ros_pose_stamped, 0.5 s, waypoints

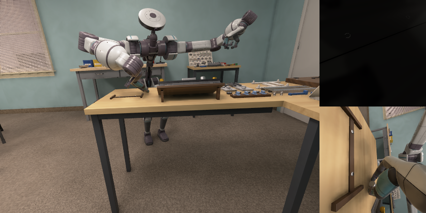R 644 -216 781, -31 64 -70, -93 -37 7, 9, tips 21 36 153, 24 78 155, 9 54 82. L 521 570 1018, -1 0 -100, 33 94 0, 4, tips 25 -41 134, 26 -75 135, 9 -54 93. Base. Camera 1579 -406 969, -91 28 -31, 31 95 -5
right_pose: {position: {x: 0.6441, y: -0.2162, z: 0.7810}, orientation: {x: -0.756, y: 0.530, z: 0.335, w: 0.188}}
right_gripper: {position: 0.0094}
right_thumb: {thumb_x: 0.0209, thumb_y: 0.0360, thumb_z: 0.1530}
right_index: {index_x: 0.0236, index_y: 0.0778, index_z: 0.1551}
right_middle: {middle_x: 0.0089, middle_y: 0.0539, middle_z: 0.0825}
left_pose: {position: {x: 0.5213, y: 0.5698, z: 1.0182}, orientation: {x: -0.166, y: -0.986, z: -0.001, w: 0.004}}
left_gripper: {position: 0.0036}
left_thumb: {thumb_x: 0.0247, thumb_y: -0.0407, thumb_z: 0.1337}
left_index: {index_x: 0.0265, index_y: -0.0755, index_z: 0.1354}
left_middle: {middle_x: 0.0087, middle_y: -0.0539, middle_z: 0.0926}
base: {forward: 0.0000, left: 0.0000, turn_left: 0.000}

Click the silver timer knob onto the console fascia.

right_pose: {position: {x: 0.6440, y: -0.2149, z: 0.8007}, orientation: {x: -0.800, y: 0.556, z: 0.200, w: 0.104}}
right_gripper: {position: 0.0000}
right_thumb: {thumb_x: 0.0229, thumb_y: 0.0438, thumb_z: 0.1511}
right_index: {index_x: 0.0244, index_y: 0.0710, index_z: 0.1535}
right_middle: {middle_x: 0.0089, middle_y: 0.0559, middle_z: 0.0783}
left_pose: {position: {x: 0.5212, y: 0.5699, z: 1.0183}, orientation: {x: -0.166, y: -0.986, z: -0.001, w: 0.004}}
left_thumb: {thumb_x: 0.0246, thumb_y: -0.0405, thumb_z: 0.1337}
left_index: {index_x: 0.0261, index_y: -0.0755, index_z: 0.1354}
left_middle: {middle_x: 0.0086, middle_y: -0.0545, middle_z: 0.0924}
